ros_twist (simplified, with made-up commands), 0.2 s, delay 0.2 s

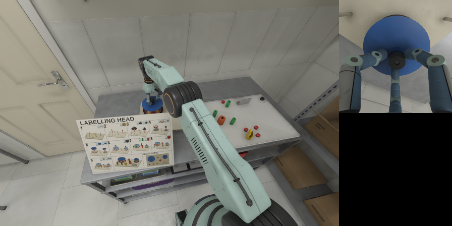R 678 174 965, 0 0 -100, -5 100 0, 35, tips 0 -25 146, 22 13 146, -22 12 147. Base. Head -12 50. Camera 45 194 1564, 63 -14 -76, -21 -98 0

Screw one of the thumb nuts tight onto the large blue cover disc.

twist: {linear: {x: 0.000, y: 0.004, z: 0.001}, angular: {x: 0.00, y: 0.01, z: 2.09}}
gripper: {position: 0.035}
thumb: {thumb_x: 0.000, thumb_y: 0.000, thumb_z: 0.000}
index: {index_x: 0.000, index_y: 0.000, index_z: 0.000}
middle: {middle_x: 0.000, middle_y: 0.000, middle_z: 0.000}
cmd_vel: {linear: {x: 0.000, y: 0.000}, angular: {z: 0.00}}
head: {pan: 0.00, tilt: 0.00}
